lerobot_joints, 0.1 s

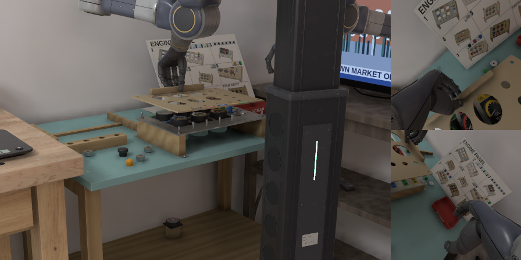R joints 80 80 -85 108 89 -61 -12, 452 -269 173, 0 0 -100, 79 62 0, 62, tips 15 8 124, 24 85 125, 6 85 125, -10 40 66, -21 39 60. L joints 38 97 -101 112 68 -78 92, 437 124 142, -21 -4 -98, -95 -23 21, 6, tips 16 -33 125, 22 -55 126, 4 -54 125, -12 -52 121, -28 -52 110. Torso joints 573. Base. Camera -1219 730 500, 89 -36 -27, -37 -93 1
{"right_j1.pos": 79.6, "right_j2.pos": 79.9, "right_j3.pos": -85.3, "right_j4.pos": 107.9, "right_j5.pos": 89.0, "right_j6.pos": -61.0, "right_j7.pos": -12.3, "right_grip.pos": 65, "right_thumb_x.pos": 14.8, "right_thumb_y.pos": 8.0, "right_thumb_z.pos": 124.4, "right_index_x.pos": 24.2, "right_index_y.pos": 85.5, "right_index_z.pos": 125.1, "right_middle_x.pos": 6.4, "right_middle_y.pos": 85.1, "right_middle_z.pos": 125.4, "right_ring_x.pos": -10.0, "right_ring_y.pos": 40.4, "right_ring_z.pos": 65.9, "right_little_x.pos": -21.2, "right_little_y.pos": 39.1, "right_little_z.pos": 59.7, "left_j1.pos": 38.0, "left_j2.pos": 97.5, "left_j3.pos": -100.6, "left_j4.pos": 112.4, "left_j5.pos": 67.6, "left_j6.pos": -77.7, "left_j7.pos": 92.2, "left_grip.pos": 6, "left_thumb_x.pos": 15.7, "left_thumb_y.pos": -33.4, "left_thumb_z.pos": 125.3, "left_index_x.pos": 21.7, "left_index_y.pos": -55.1, "left_index_z.pos": 125.6, "left_middle_x.pos": 3.7, "left_middle_y.pos": -54.2, "left_middle_z.pos": 124.8, "left_ring_x.pos": -12.3, "left_ring_y.pos": -52.1, "left_ring_z.pos": 120.5, "left_little_x.pos": -27.8, "left_little_y.pos": -51.9, "left_little_z.pos": 109.7, "t1.pos": 573.1, "forward.pos": 0.0, "left.pos": 0.0, "turn_left.pos": 0.0}

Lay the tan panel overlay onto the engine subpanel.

{"right_j1.pos": 79.6, "right_j2.pos": 79.9, "right_j3.pos": -85.3, "right_j4.pos": 108.0, "right_j5.pos": 89.0, "right_j6.pos": -61.0, "right_j7.pos": -12.3, "right_grip.pos": 65, "right_thumb_x.pos": 14.8, "right_thumb_y.pos": 8.1, "right_thumb_z.pos": 124.4, "right_index_x.pos": 24.1, "right_index_y.pos": 86.1, "right_index_z.pos": 125.1, "right_middle_x.pos": 6.4, "right_middle_y.pos": 85.3, "right_middle_z.pos": 125.4, "right_ring_x.pos": -10.3, "right_ring_y.pos": 41.0, "right_ring_z.pos": 65.4, "right_little_x.pos": -20.8, "right_little_y.pos": 39.2, "right_little_z.pos": 59.8, "left_j1.pos": 35.8, "left_j2.pos": 95.7, "left_j3.pos": -101.9, "left_j4.pos": 112.6, "left_j5.pos": 65.9, "left_j6.pos": -78.1, "left_j7.pos": 94.7, "left_grip.pos": 0, "left_thumb_x.pos": 17.7, "left_thumb_y.pos": -72.0, "left_thumb_z.pos": 106.3, "left_index_x.pos": 19.4, "left_index_y.pos": -35.2, "left_index_z.pos": 116.4, "left_middle_x.pos": 4.5, "left_middle_y.pos": -48.7, "left_middle_z.pos": 122.8, "left_ring_x.pos": -11.7, "left_ring_y.pos": -48.5, "left_ring_z.pos": 118.9, "left_little_x.pos": -27.7, "left_little_y.pos": -51.9, "left_little_z.pos": 109.7, "t1.pos": 573.2, "forward.pos": -0.2, "left.pos": -0.1, "turn_left.pos": 0.0}
